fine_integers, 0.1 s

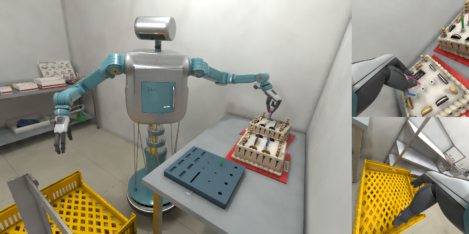R 325 -465 34, 0 0 -100, 100 0 0, 96, tips 15 -12 123, 21 106 124, 4 106 125. L 229 716 149, 0 -1 -100, -82 -58 0, 0, tips 15 -39 124, 16 -56 125, 7 -45 63. Base. Camera 1135 -107 506, -90 20 -38, 19 98 5
32469,-46524,3439,22216,22208,-4,9600,1501,-1200,12308,2122,10562,12426,403,10631,12533,22938,71635,14865,27826,-14419,87,0,1524,-3933,12426,1597,-5649,12540,668,-4522,6262,0,0,0

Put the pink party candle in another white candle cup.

32482,-46530,3436,22215,22208,-11,9600,1500,-1198,12309,2123,10560,12426,403,10630,12534,22317,72466,12665,27876,-14410,31,0,1601,-4751,12119,1707,-4839,12278,666,-4518,6244,3,0,-2
